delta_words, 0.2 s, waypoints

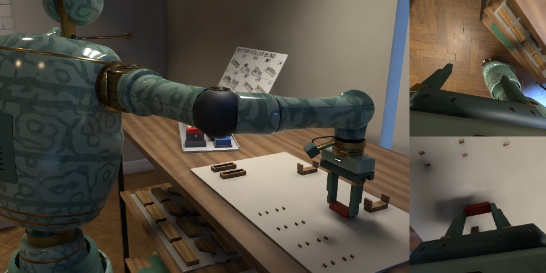R 300 412 821, 0 100 0, -44 0 90, 55. L -536 314 1543, 0 100 0, 81 0 -58, 110. Base. Camera 442, 0 30 95, 100 1 0

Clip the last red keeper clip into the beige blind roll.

R left 3 up 13 away 7 tipaway 0 close 11 L right 0 tipaway 0 B500500500
